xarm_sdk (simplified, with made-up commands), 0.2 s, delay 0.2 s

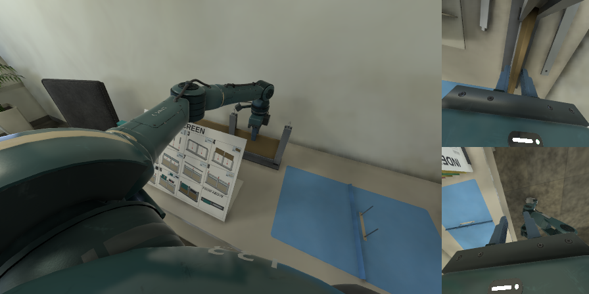R 276 -371 290, 0 0 -100, -96 -28 0, 34. L 618 310 128, 0 1 -100, 97 26 0, 23. Base. Head 41 42. Camera 92 55 569, 56 49 -67, 66 -76 0
right.set_servo_cartesian([275.9, -371.1, 290.3, 179.8, -0.2, -73.9])
right.set_gripper_position(264)
left.set_servo_cartesian([618.1, 310.1, 127.7, 179.8, -0.3, 104.9])
left.set_gripper_position(174)
base.move(0.0, 0.0, 0.0)
head.move(40.9, 42.0)

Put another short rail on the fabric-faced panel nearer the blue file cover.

right.set_servo_cartesian([276.1, -371.1, 290.2, 179.8, -0.2, -73.9])
left.set_servo_cartesian([618.3, 310.1, 142.0, 179.8, -0.4, 104.8])
left.set_gripper_position(236)
base.move(0.1, 0.1, 0.0)
